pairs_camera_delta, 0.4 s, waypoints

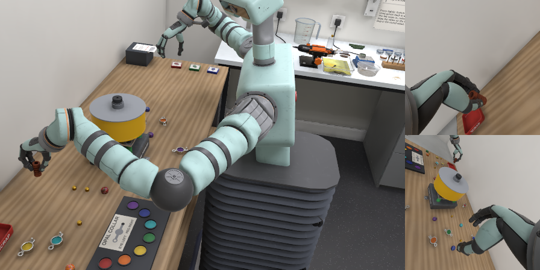R -112 -292 1361, -8 82 57, -91 18 -38, 49, tips 13 8 105, 20 70 106, 5 71 105. L -431 82 984, -21 79 58, 96 27 -3, 11, tips 13 -26 104, 20 -50 105, 5 -49 105. Base. Camera 822, 7 -82 -57

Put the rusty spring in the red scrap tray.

R: position x=+0 y=+0 z=+0 rotation rx=-0.3 ry=+0.2 rz=-0.3 grip=+1 thumb thumb_x=+0 thumb_y=+0 thumb_z=+0 index index_x=+0 index_y=+0 index_z=+0 middle middle_x=+0 middle_y=+0 middle_z=+0 | L: position x=-59 y=+73 z=-37 rotation rx=+0.6 ry=-7.4 rz=-4.9 grip=-11 thumb thumb_x=+1 thumb_y=-11 thumb_z=-3 index index_x=+0 index_y=+5 index_z=-1 middle middle_x=+0 middle_y=+4 middle_z=-2 | base forward=+0 left=+0 turn_left=+0.0
